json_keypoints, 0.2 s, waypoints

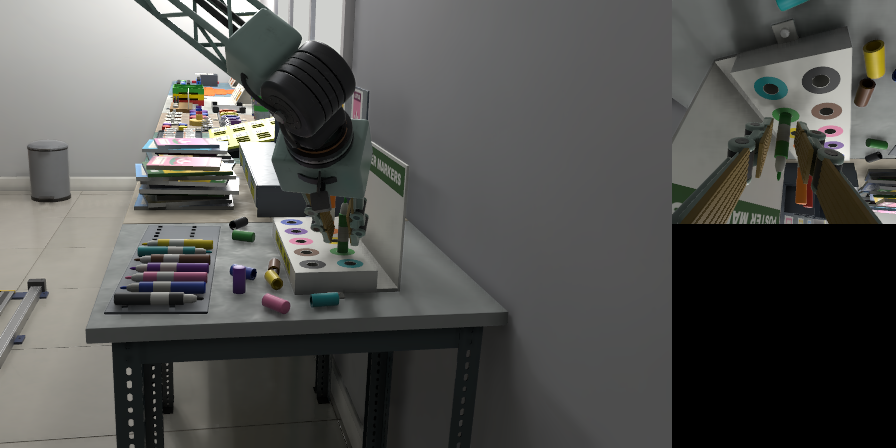R 1032 -342 81, 27 65 -70, -92 39 0, 32. Base. Camera 823 -1379 388, 18 94 -27, 98 -18 4
{"arm": {"points": [999.0, -420.9, 165.7, 1055.7, -352.4, 81.1, 1008.0, -332.4, 81.2]}, "base": [0.0, 0.0, 0.000]}

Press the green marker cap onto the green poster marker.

{"arm": {"points": [998.9, -421.1, 165.8, 1055.4, -352.6, 81.1, 1007.8, -332.6, 81.2]}, "base": [0.0, -0.1, 0.000]}
